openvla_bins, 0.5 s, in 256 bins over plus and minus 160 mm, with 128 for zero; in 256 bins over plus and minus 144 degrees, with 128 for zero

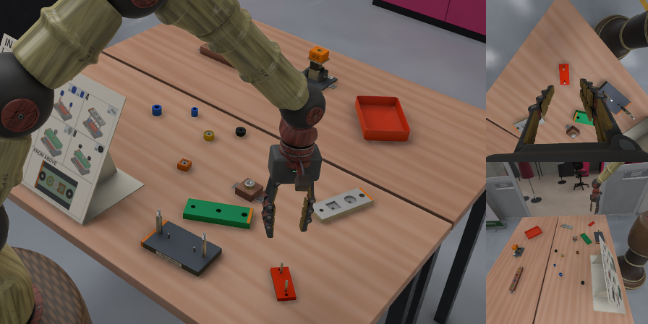R 88 121 1353, -6 80 60, -99 3 -14, 58. Base. Camera 1100, 5 -79 -61

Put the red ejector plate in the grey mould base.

126 157 150 128 128 128 112 128 128 128
